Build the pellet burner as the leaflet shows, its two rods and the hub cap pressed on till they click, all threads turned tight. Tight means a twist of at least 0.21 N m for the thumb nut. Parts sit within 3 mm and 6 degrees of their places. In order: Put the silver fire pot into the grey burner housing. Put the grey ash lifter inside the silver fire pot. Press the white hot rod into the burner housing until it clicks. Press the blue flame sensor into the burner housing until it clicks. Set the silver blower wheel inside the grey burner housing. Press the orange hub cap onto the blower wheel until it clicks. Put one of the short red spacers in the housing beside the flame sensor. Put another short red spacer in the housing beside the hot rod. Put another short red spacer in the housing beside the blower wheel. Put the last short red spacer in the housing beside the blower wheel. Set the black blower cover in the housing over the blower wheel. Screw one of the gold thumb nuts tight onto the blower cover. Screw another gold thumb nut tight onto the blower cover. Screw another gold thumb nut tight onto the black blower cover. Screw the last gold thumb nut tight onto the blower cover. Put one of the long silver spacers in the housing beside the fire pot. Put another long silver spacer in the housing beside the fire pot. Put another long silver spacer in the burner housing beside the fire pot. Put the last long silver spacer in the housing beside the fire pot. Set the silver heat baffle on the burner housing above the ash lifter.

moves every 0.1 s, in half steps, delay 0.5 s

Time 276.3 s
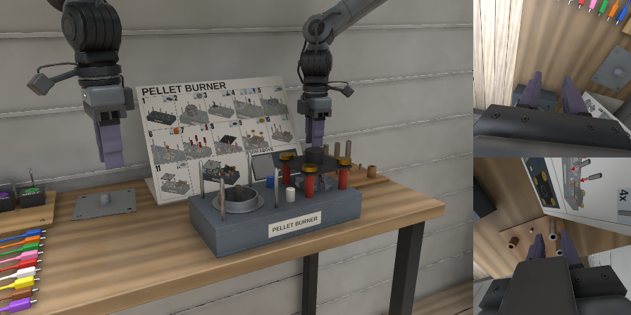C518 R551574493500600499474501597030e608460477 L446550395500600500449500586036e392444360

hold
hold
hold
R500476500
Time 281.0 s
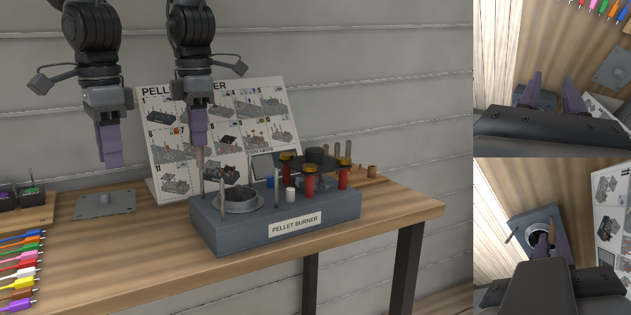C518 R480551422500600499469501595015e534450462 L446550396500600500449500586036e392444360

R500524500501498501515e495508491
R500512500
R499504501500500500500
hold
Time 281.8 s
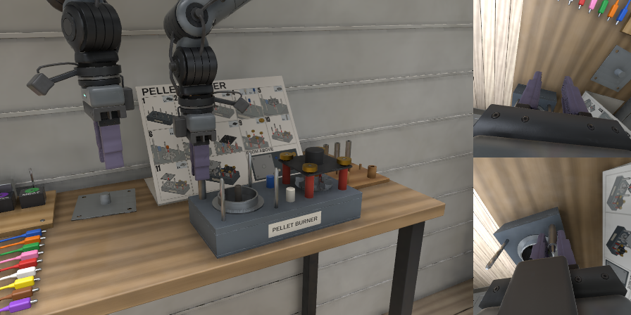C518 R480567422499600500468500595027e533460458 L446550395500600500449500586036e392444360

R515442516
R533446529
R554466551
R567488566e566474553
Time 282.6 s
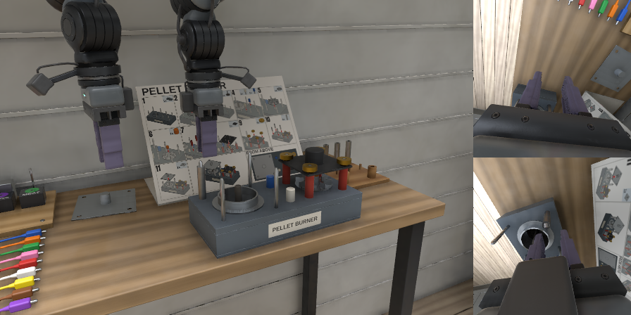C518 R485555427499600500468500595030e538454464 L446550395500600500449500586036e392444360

R576504572e581478528
R576506572
R577508570
R576508572
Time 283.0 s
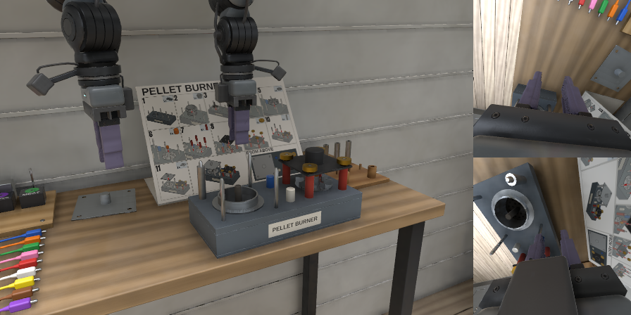C518 R502554442499600500468500595030e555449475 L446550395500600500449500586036e392444360

R576510572501500499500e575484506
R576510572e571484502
R576508572
R576508572e581502492
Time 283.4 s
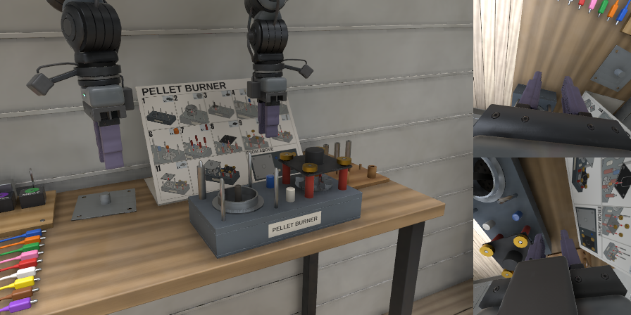C518 R519555458499600500468500595030e574445482 L446550395500600500449500586036e392444360

R576508572e577508488
R576510572e563504488
R572510570e561512483
R566514561
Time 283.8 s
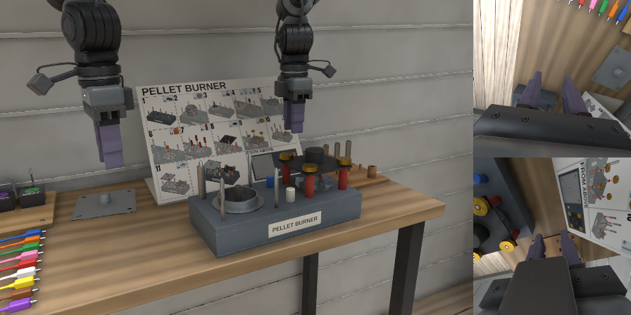C518 R536557474500600500468500595030e591442484 L446550396500600500449500586036e392444360

R544528538
R516536517
R503526503
hold
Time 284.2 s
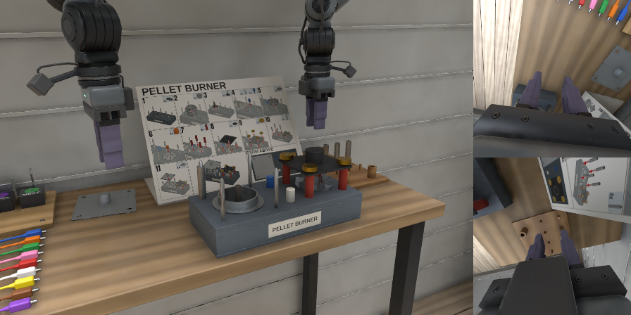C518 R553559490500600500468500595030e608442481 L446550396500600500449500586036e392444360

hold
hold
hold
hold
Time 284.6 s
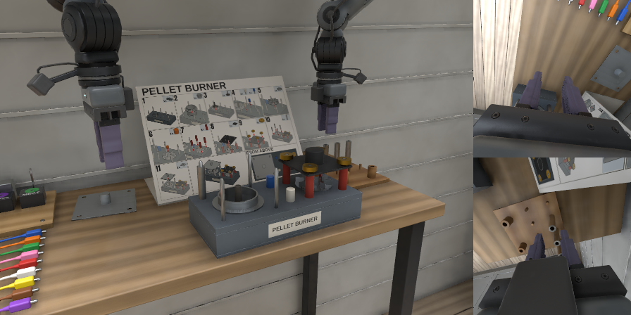C518 R561565497500600500468500595030e614446479 L446550395500600500449500586036e392444360

R499518499
R499538499
R499550499
R499550501
R500542500
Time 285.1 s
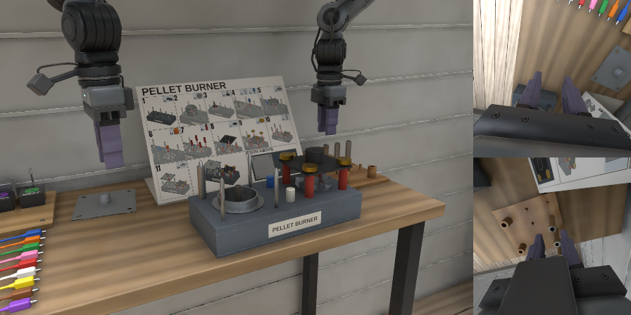C518 R561565497500600500468500595030e614446479 L446550395500600500449500586036e392444360

R500530500
R500514500
R500504500
hold
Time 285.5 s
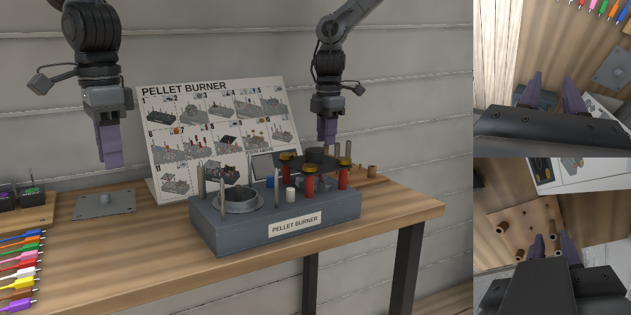C518 R561574497500600500468500595030e611451479 L446550395500600500449500586036e392444360

R500500500500500500478
R500500500
hold
hold
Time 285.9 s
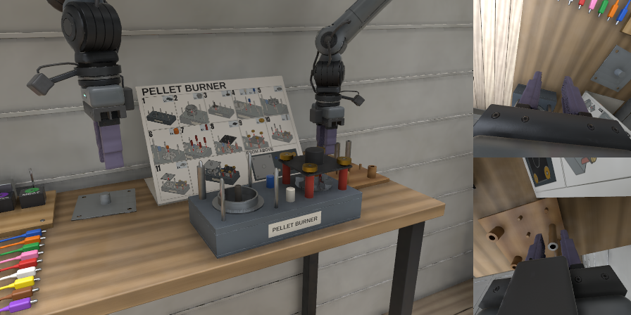C518 R560579497500600500468500595030e608455479 L446550396500600500449500586036e392444360

hold
hold
hold
hold
R500478500e504482504
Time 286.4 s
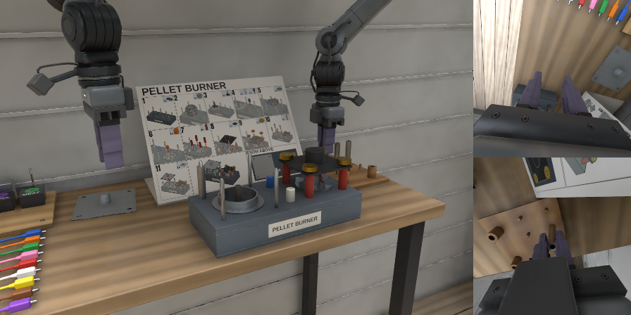C518 R560579497500600500468500595015e608455479 L446550395500600500449500586036e392444360

R496454496e511468506
R482442475
R465442448
R453448429499500499500
R447454423
R446458422e471486510
R446456422
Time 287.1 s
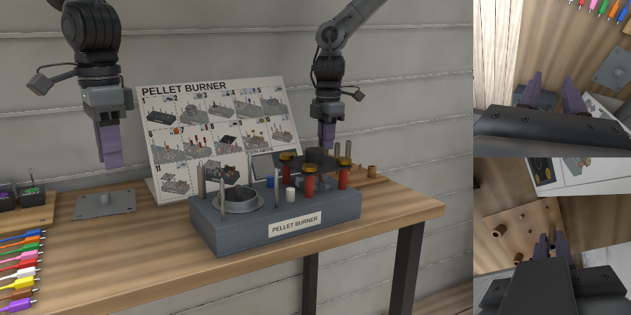C518 R560574497500600500468500595015e610452479 L446550395500600500449500586036e392444360

R446456422
R447458421
R449458422
R447460421e430490508
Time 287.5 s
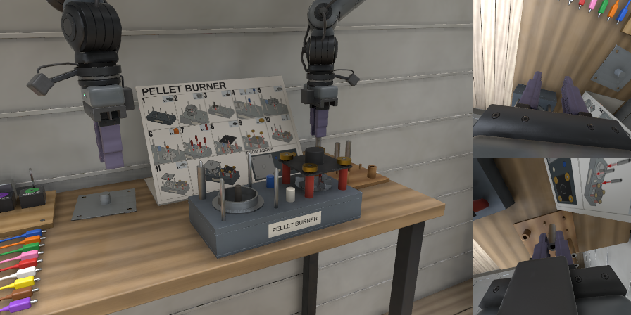C518 R551563483500600500468500595015e609448480 L446550396500600500449500586036e392444360

R443466419
R443474416
R442480415e403506490
R442486415e393490486
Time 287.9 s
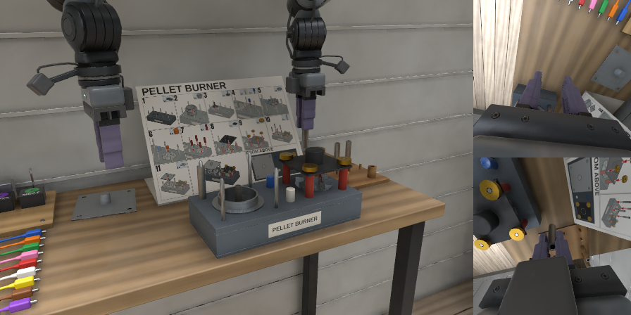C518 R539553465500600500468500595015e600446482 L446550395500600500449500586036e392444360

R442490415e392488478
R442490415e389488467
R442490415e389482459
R442490415e398494450
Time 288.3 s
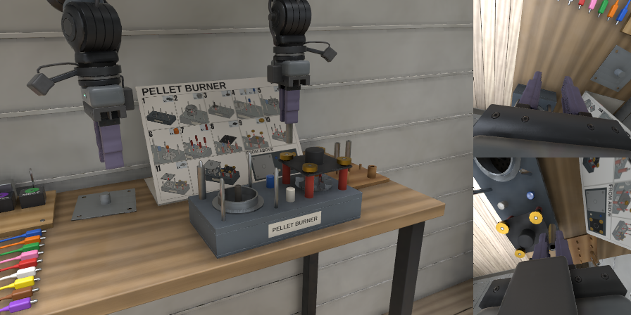C518 R527545447500600500468500595015e583446483 L446550395500600500449500586036e392444360

R442490415e403490443
R442490412e404482436
R443490416e416490434
R447494423e434506439
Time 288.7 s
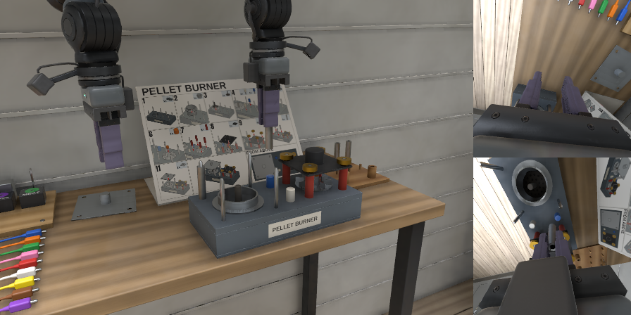C518 R514543428500600500468500595015e558444478 L446550395500600500449500586036e392444360

R465512448
R484526477e485530478
R497520494e500528494
R500508500
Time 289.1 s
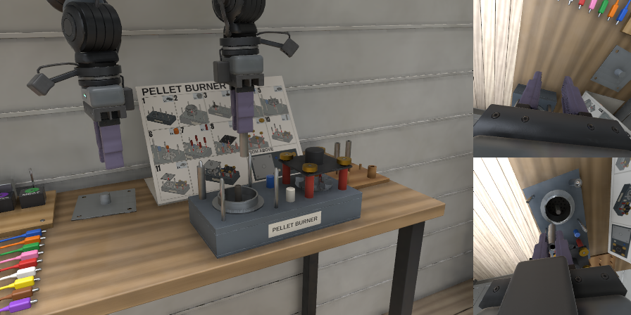C518 R501541409500600500468500595015e536441465 L446550395500600500449500586036e392444360

hold
hold
hold
R500504500
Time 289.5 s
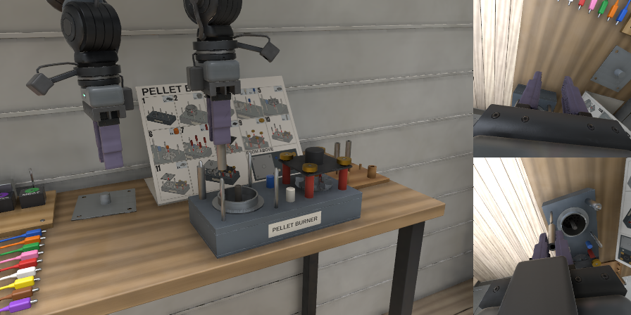C518 R493543397501600500468500595015e526444455 L446550395500600500449500586036e392444360

R497508500
R497510500
R499510499
R500510500
R500512500
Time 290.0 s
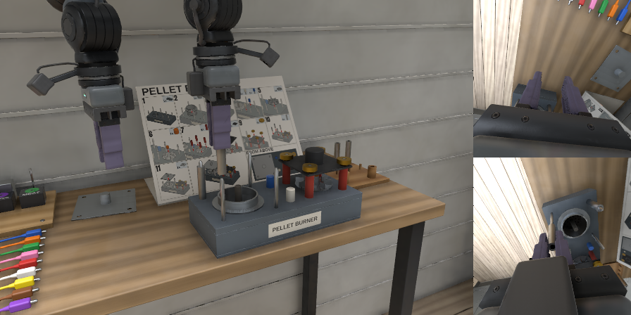C518 R493544397500600500468500595015e526446455 L446550395500600500449500586036e392444360

hold
R500504500
R500500500
hold
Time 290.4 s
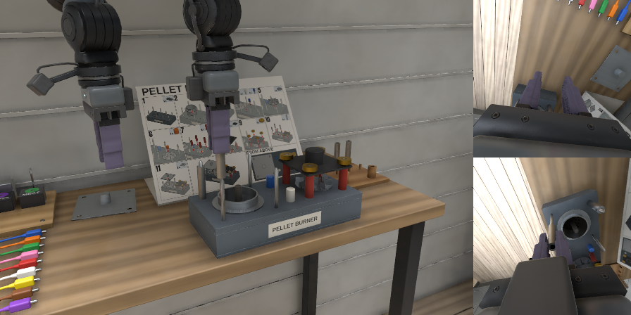C518 R492546397500600500468500595015e526447455 L446550395500600500449500586036e392444360

hold
R500512500
R500530500
R500544500
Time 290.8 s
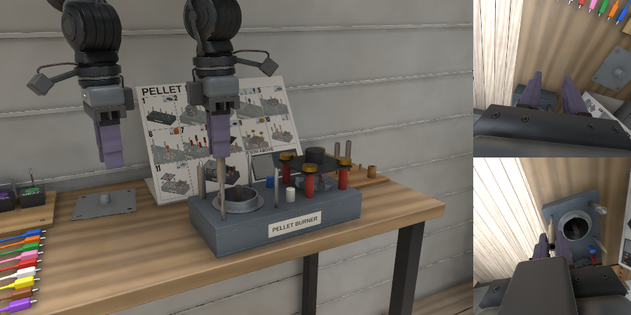C518 R492548397500600500468500595015e526448455 L446550395500600500449500586036e392444360

R500552500e511550495
R499552499e520564495
R500550500e523562495
R500542500501500501500e519548493
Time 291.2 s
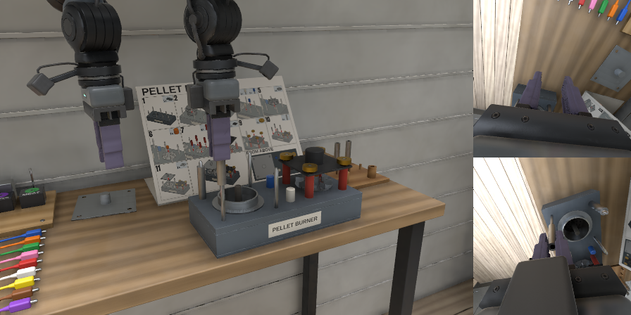C518 R492550397500600500468500595015e526449454 L446550396500600500449500586036e392444360

R500530500501500501515e514536495
R500516500e510520499
hold
R500502500
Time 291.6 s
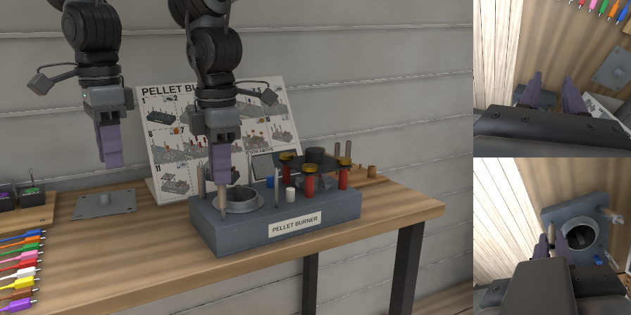C518 R492561397500600500468500595015e528459453 L446550395500600500449500586036e392444360

hold
R500500500
hold
hold
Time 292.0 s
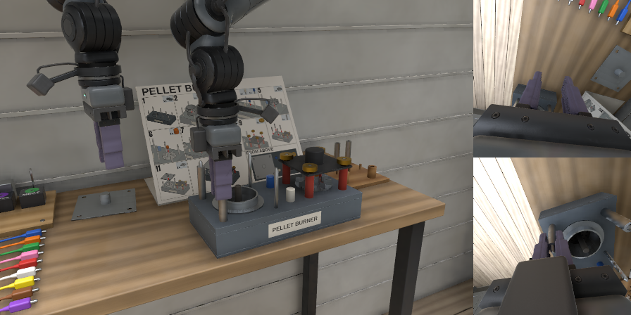C518 R492567397500600500468500595015e531467452 L446550395500600500449500586036e392444360

R500496500
R500476500
R501454501
R507436510
R516434523e505444534
R537456551e523438550
